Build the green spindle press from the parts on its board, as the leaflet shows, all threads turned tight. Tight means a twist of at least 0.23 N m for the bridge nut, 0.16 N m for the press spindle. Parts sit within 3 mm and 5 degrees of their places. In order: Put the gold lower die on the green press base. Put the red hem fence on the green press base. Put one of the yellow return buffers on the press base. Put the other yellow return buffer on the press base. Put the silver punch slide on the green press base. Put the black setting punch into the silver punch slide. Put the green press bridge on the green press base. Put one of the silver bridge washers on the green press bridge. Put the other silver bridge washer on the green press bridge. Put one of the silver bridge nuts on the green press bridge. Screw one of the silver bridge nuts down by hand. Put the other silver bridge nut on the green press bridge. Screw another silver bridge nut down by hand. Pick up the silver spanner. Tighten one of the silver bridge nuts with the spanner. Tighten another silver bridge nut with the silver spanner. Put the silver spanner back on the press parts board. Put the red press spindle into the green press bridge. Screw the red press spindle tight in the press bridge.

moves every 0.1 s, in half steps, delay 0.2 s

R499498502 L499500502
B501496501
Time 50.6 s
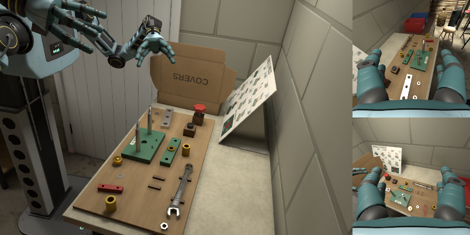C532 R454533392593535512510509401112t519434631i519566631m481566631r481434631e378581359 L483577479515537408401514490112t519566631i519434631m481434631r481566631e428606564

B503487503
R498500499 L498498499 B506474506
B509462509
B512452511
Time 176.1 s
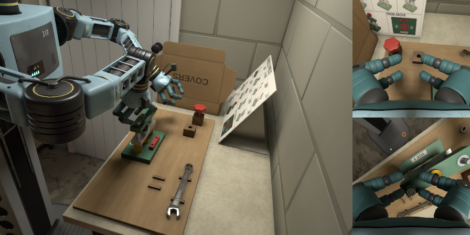C532 R470611420487599512568500573025t519479609i519520609m481521609r481480609e449557342 L510612464575565486482500402030t519523609i519477609m481476609r481524609e434568539

hold
hold
R498498499500502500500t500505500i500495500m500495500r500505500
R498498499500504500500
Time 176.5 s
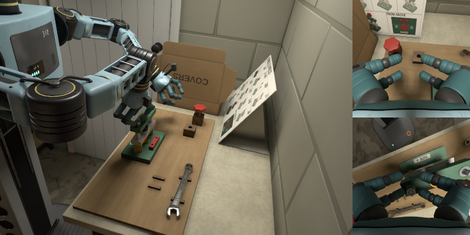C532 R470611420486598510558500581025t519479609i519520609m481521609r481480609e449557343 L510612464575564486482500402030t519523609i519477609m481476609r481524609e434568539

R498498499500506500500t500505500i500495500m500495500r500505500
R498500501500514500500t500505500i500495500m500495500r500505500e499496498
R505500505500552500500t500505500i500495500m500495500r500501500
R511500510500598500500t500501499i500499499m500498499r500502499
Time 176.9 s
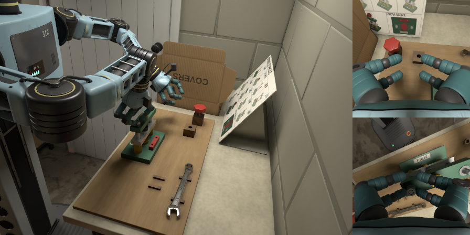C532 R470611420486598510560500580015t519484609i519516609m481516609r481484609e449557343 L510612464575565486482500402030t519523609i519477609m481476609r481524609e434568539

R517500510500634500500t500501498i500498498m500496497r500504497
R520500507500652500500t500501497i500496496m500494495r500507495
R523500502500658500500
R524498498500660500500
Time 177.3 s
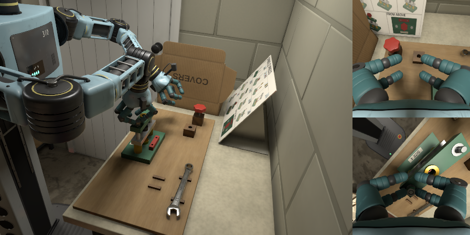C532 R472611421493599515591500542009t519487608i519512608m481514609r481485609e449556342 L510612464575564486482500402030t519523609i519477609m481476609r481524609e434568539

R525498492502662499500i500499499e499482496
R522498488501662498500e500484500
R518498483501662498500e504484509
R515498478500662500500
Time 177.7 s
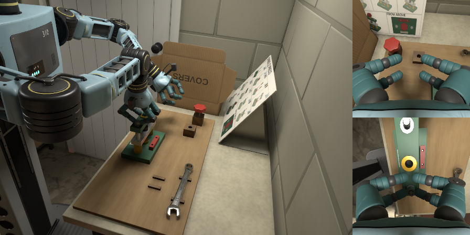C532 R476611421506599515591501459004t519488606i519509605m481514609r481485609e448555340 L510612464575565486482500402030t519523609i519477609m481476609r481524609e434568539

R510498475500662500500
R506498474500662500500
R499498473499662498500
R493498473499662498500
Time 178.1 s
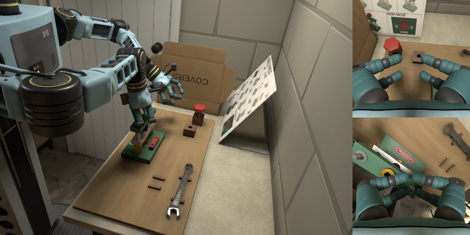C532 R479611418516599505527500404004t519488606i519509605m481514609r481485609e449553341 L510612464575565486482500402030t519523609i519477609m481476609r481524609e434568539

R487500474498660501500
R484500477498662501500
R478500481498662501500
R476498486498662501500
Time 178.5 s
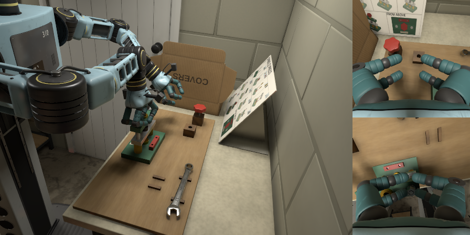C532 R478611413514599491444500417004t519488606i519509605m481514609r481485609e450553344 L510611464575564486482500402030t519523609i519477609m481476609r481524609e434568539

R473498491498662501500
R472498497500662500500
R472500503500662500500
R473500507500662500500
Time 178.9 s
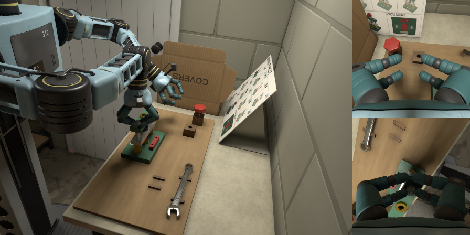C532 R475611411502599483401500489004t519488606i519509605m481514609r481486608e451555347 L509612464575564486482500402030t519523609i519477609m481476609r481524609e434568539

R476498512501662502500
R479498516501654502500
R485498512499614502500
hold
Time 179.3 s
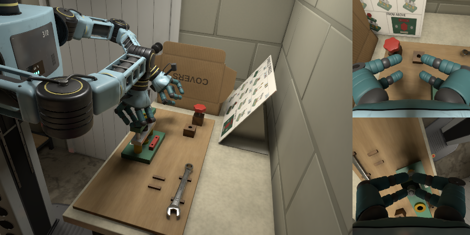C532 R471612412490599487420500560004t519488606i519509605m481515609r481486608e451558348 L510612464575564486482500402030t519523609i519477609m481476609r481524609e434568539

R494498502501528502500
hold
R498498499
hold
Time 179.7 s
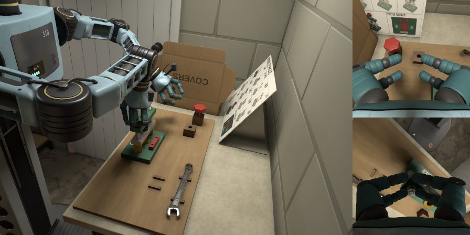C532 R469611414484598492458500591004t519488606i519509605m481515609r481486608e450559347 L510612464575565486482500402030t519523609i519477609m481476609r481524609e434568539

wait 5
R498500499499496498500t500499500i500502501m500496497r500503497
Rt500495502i500507503m500501499r500499499
R499498496500486500500t500492503i500511504m500505501r500495501
R504498491500448500500t500492502m500506500r500494501
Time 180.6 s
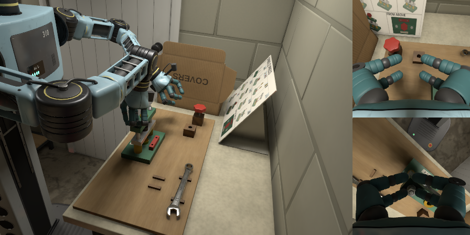C532 R469612414484598493458500591006t519488606i519510605m481515609r481485608e450560347 L510612464575565486482500402030t519523609i519477609m481476609r481524609e434568539

R509498485500402500500m500505501r500495501
R514500484502366499500m500503500
R518500483502348499500m500501500r500499500
R522500488500342500500i500501500
